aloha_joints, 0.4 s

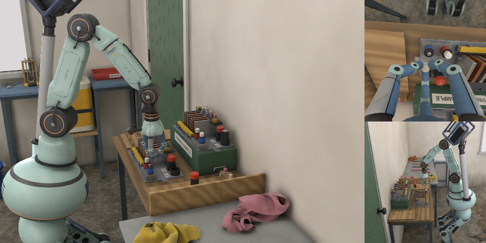R joints 24 4 128 6 38 -91, 305 -139 106, 1 0 -100, 46 89 0, 13, tips 0 -14 146, 13 8 146, -13 7 146. Torso joints 214. Base. Camera -87 -1645 782, 31 89 -33, 94 -33 -1
[0.413, 0.073, 2.243, 0.113, 0.659, -1.594, 0.09, 0.000, -0.014, 0.146, 0.013, 0.008, 0.146, -0.013, 0.007, 0.146, 0.214, 0.000, 0.000, 0.000]

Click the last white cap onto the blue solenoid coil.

[0.399, 0.087, 2.308, 0.123, 0.587, -1.540, 0.00, 0.000, -0.008, 0.144, 0.006, 0.003, 0.143, -0.006, 0.003, 0.143, 0.214, 0.000, 0.000, 0.000]
